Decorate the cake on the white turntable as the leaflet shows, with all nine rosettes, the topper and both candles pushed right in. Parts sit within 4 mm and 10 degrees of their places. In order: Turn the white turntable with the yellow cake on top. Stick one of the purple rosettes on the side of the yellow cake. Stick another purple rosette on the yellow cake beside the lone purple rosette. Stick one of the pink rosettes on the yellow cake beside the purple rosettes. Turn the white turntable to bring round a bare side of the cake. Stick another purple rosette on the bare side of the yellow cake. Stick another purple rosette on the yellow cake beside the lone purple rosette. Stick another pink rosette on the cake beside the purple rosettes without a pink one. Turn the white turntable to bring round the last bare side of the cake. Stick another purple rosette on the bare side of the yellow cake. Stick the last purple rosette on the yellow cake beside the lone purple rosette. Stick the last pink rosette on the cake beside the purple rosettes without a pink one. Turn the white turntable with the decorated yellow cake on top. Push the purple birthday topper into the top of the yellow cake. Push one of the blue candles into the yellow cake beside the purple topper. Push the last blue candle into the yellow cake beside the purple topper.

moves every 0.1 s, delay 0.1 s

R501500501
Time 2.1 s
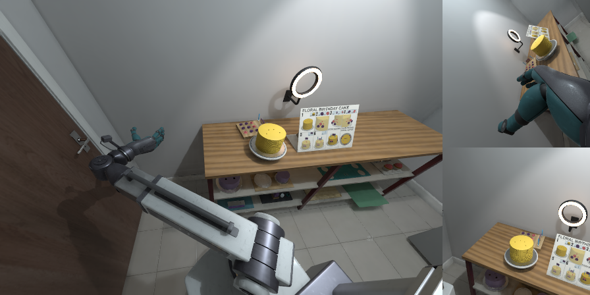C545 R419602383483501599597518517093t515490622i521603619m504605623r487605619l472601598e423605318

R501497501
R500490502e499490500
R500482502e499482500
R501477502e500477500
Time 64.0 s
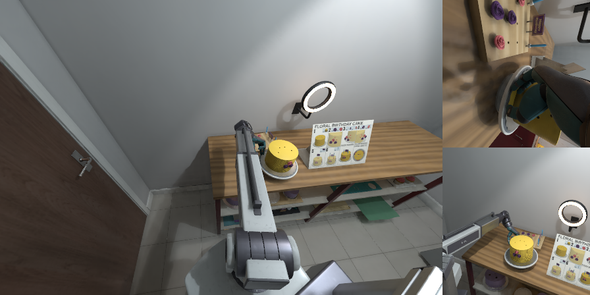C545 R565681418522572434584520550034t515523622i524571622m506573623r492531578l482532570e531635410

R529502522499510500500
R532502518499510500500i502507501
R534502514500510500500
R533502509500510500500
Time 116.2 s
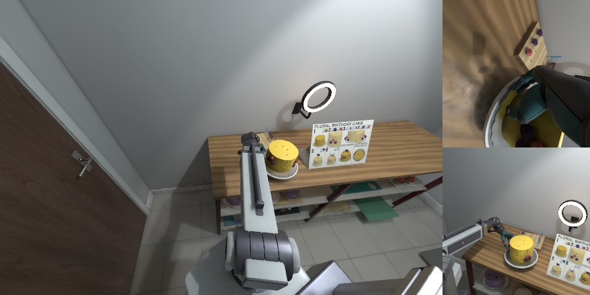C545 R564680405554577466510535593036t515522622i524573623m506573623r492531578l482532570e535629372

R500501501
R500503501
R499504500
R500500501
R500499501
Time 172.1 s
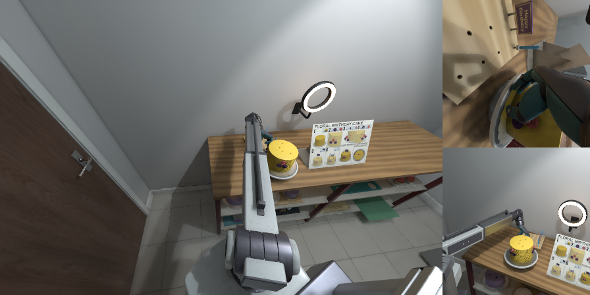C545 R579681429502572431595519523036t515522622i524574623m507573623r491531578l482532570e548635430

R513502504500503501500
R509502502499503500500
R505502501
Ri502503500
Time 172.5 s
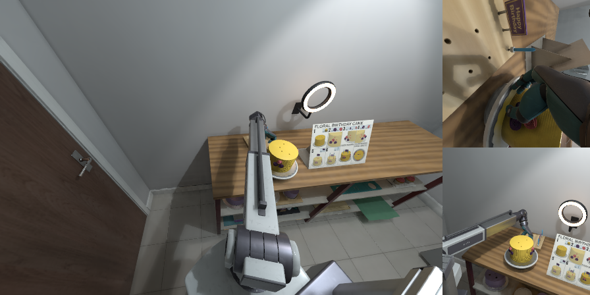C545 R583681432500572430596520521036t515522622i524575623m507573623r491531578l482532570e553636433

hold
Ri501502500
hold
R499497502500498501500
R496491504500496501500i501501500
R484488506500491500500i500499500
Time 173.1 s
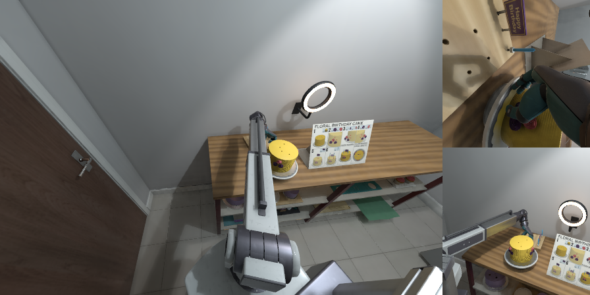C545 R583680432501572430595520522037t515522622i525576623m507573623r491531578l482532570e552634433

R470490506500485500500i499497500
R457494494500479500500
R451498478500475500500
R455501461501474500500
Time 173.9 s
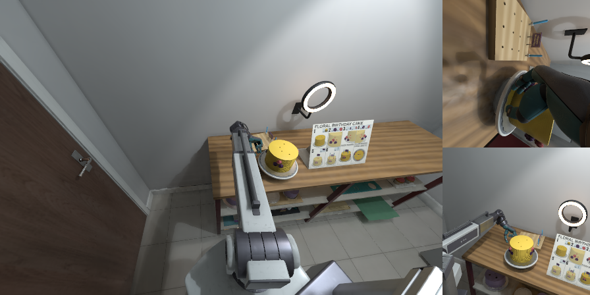C545 R558678411542572445564520574036t515522622i524573623m507573623r491531578l482532570e522632388

R504506470500489500500
R505506484499493501500
R505506492499495501500
hold
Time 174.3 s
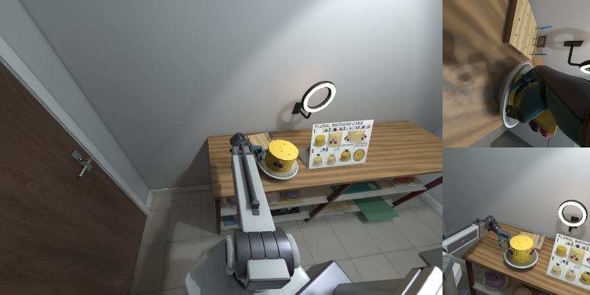C545 R559680400549572452552520583036t515522622i524573623m507573623r491531578l482532570e523633375

hold
hold
R499501501
R500503501
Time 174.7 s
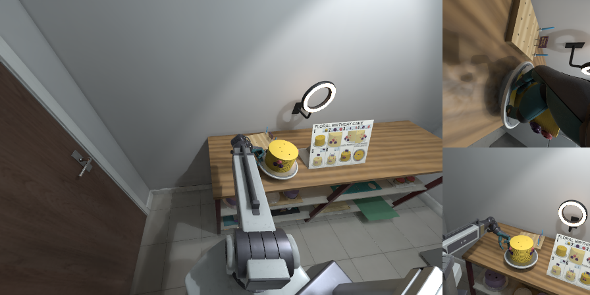C545 R560681400550572452550520584036t515522622i524573623m507573623r491531578l482532570e524634374

R500504501
R500500501
hold
hold
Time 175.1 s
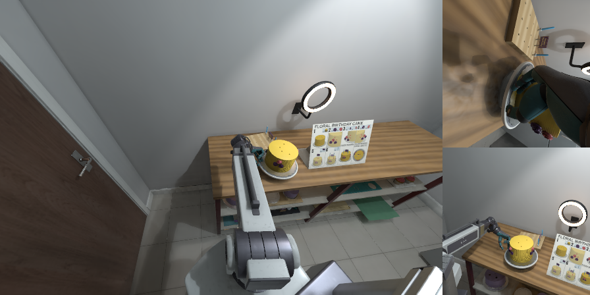C545 R560681398549572452552520583035t515522622i523572623m507573623r491531578l482532570e523633374

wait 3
Ri500501499
R500501505500502499500
R500502511500504499500
R501502518500507499500
R502502523500510500500i501501501
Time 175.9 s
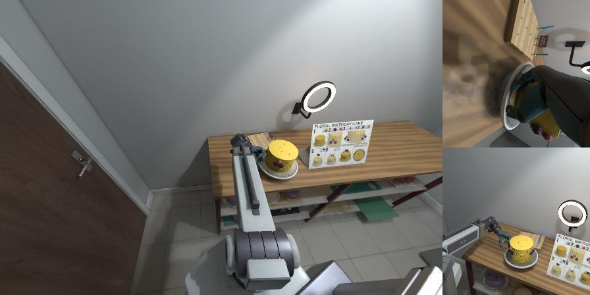C545 R560682402549572451554520582035t515522622i523572622m507573623r491531578l482532570e524635380

R506501528500513500500
R509501531500514500500
R513502531500515500500i501504501
R517502531500516500500
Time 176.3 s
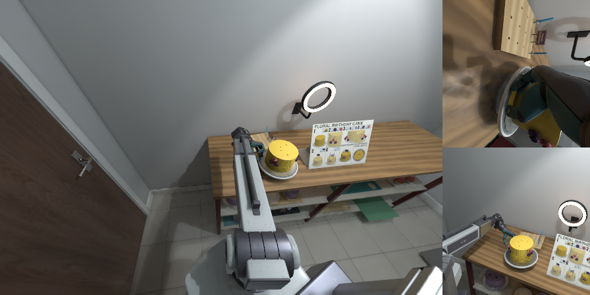C545 R562681412538572442570519569034t515522622i523570623m507573623r491531578l482532570e527634399

R521501529499516500500i501506501
R524501527499516500500i502507500
R528502523500517500500i502507500
R530502520500517500500
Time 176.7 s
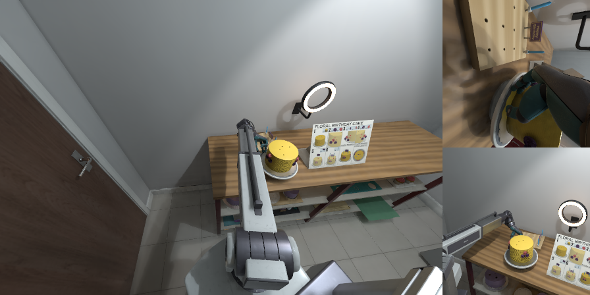C545 R570681422525572435583520553035t515522622i523571623m507573623r491531578l482532570e534635413

R529502515500515500500
R527502511500513500500i501506500
R523501507500511500500
R519501505500509500500
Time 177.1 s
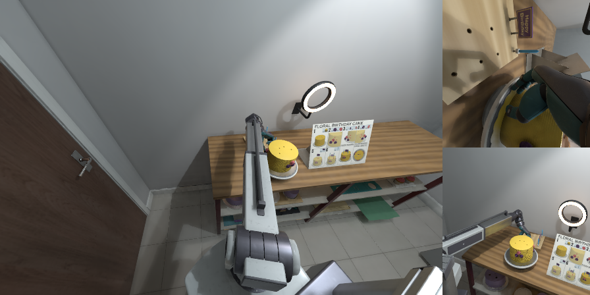C545 R582681429508572431593519531036t515522622i523573623m507573623r491531578l482532570e551635429

R513502503500506500500i502504500
R509502502500504500500i502503500
hold
Ri502503500
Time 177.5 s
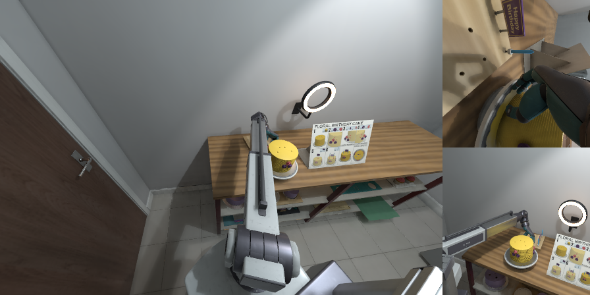C545 R587681430502572431595519523036t515522622i523574623m507573623r491531578l482532570e555635431

R500501500
R500501500500500501500
hold
Ri502502501
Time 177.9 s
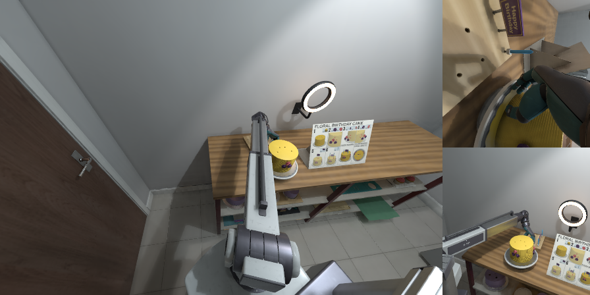C545 R588681432503572431595519524036t515522622i524574623m507573623r491531578l482532570e556636433

R500501501t500502500i501502501m500498500
R500495503501500500500t500505500i500497500m500495500
R499489508503500500500t500502500m500499500
R499485518507499500500t500506498i499494499m499498499r500499499l501500500
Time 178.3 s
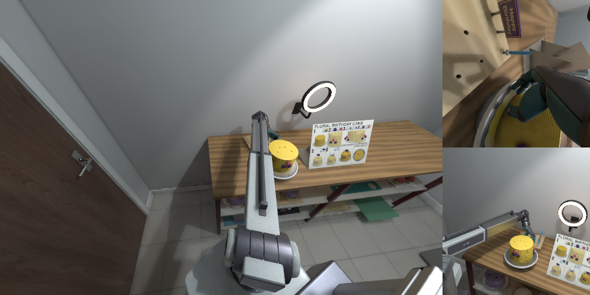C545 R588680433503573431595519524031t515525622i524573623m507570623r491531578l482532570e556635433

R498483529513499500500t501510497i499493499m499496499r500499496l501499497
R497483537519500500500t500501500i500498500m500498500r499500500l500500501
R497484540524500500500t500499500i500502500r500500501
R499487540526499499500t500503500i500499500m500498500r500500499l500500501
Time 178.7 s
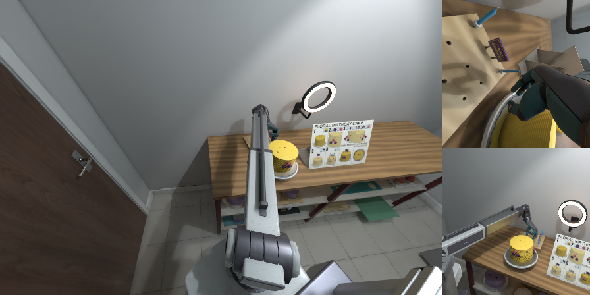C545 R587673446503586448595514528022t515531621i524567622m506568622r491531577l482532569e556626436

R504491537527499499500t500497501i500502501m500501501r500501500l500500501
R512497535526500500500t500502500i500499500m500499500r500500499
R519503532523500500500t500496501m500501500r500500501
R518508524518500499500i500499500
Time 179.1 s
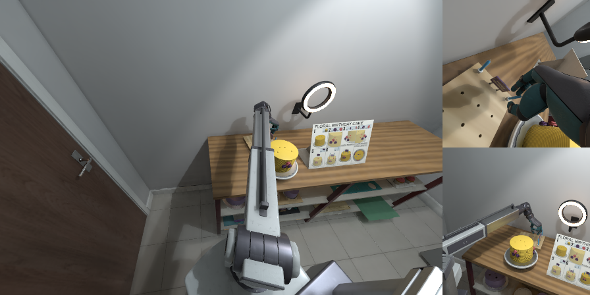C545 R592670463503599486595501530022t515530621i524568623m506567623r491531578l482532570e559620433

R514510515514500499500
R508508507510499500500
R503505502506499500500
hold
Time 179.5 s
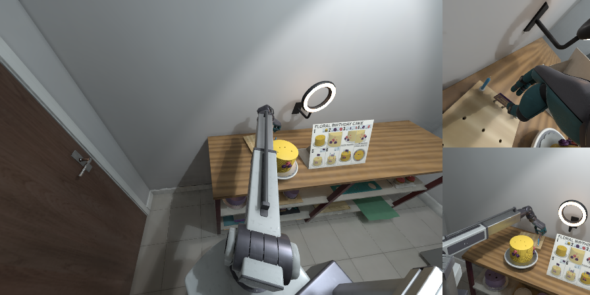C545 R596673467504600500595497530025t515528622i524568623m506568623r491531579l482532570e563624431

hold
hold
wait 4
R499509500501501499500t500503500i500496500m500497500
R499518500501501498500t500505500i500494499m500496500
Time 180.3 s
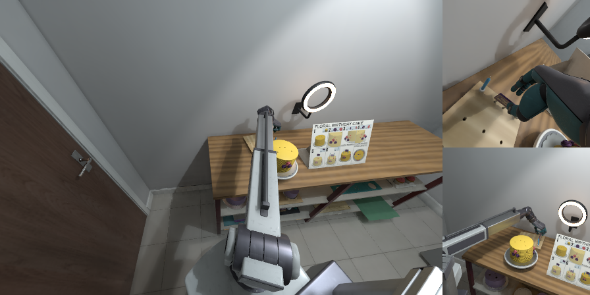C545 R596674467504600501595496530025t515528622i524568623m506568623r491531579l482532570e562626430

R499519500i500493499m500496500
R499515500t500504500i500495499m500496500
R499509500t500504500i500498500m500496500
Rt500504500i500499500m500496500
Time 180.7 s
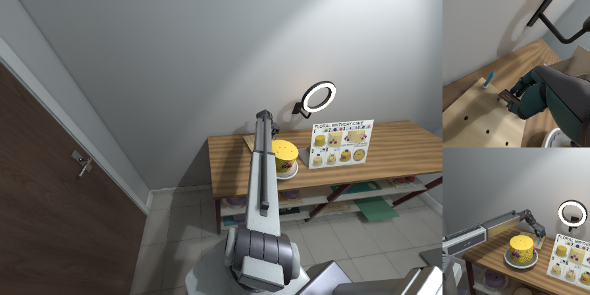C545 R596681467506600502595494530014t515533622i524560622m506563623r491531579l482532570e562631430

Rt500504500i500499500m500496500
Rt499504500i500497499m500496500
Rt499504500i500496499m500496500
Rt500504500i500498500m500496500
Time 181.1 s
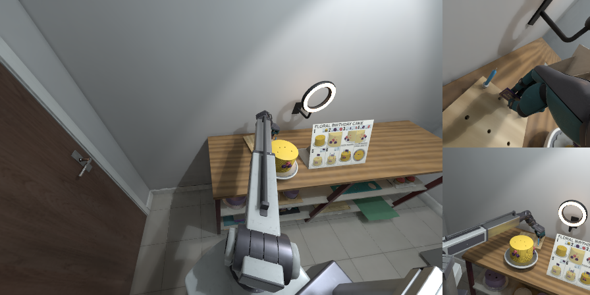C545 R596682467506600502595494530004t515538622i524558622m506557623r491531579l482532570e562632430

Rt500499500i500502500m500495500
Rt500503498i500505501m500499499r500500499
Rt501509496i499501500m500497498r500499497l501500498
Rt502516494i499497499m499495497r500499496l502499496
